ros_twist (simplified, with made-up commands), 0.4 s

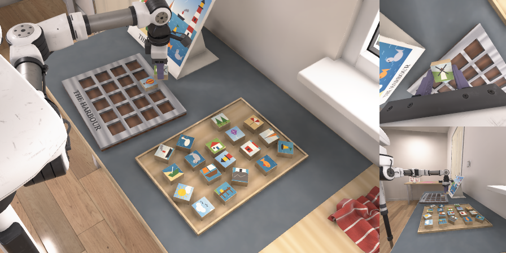R 752 201 88, 1 0 -100, -70 -72 0, 44. Base. Camera 100 -552 982, 47 44 -76, 71 -71 3

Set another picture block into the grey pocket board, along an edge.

twist: {linear: {x: -0.097, y: 0.247, z: -0.015}, angular: {x: -0.01, y: -0.01, z: 0.86}}
gripper: {position: 0.034}
cmd_vel: {linear: {x: 0.000, y: 0.000}, angular: {z: 0.000}}
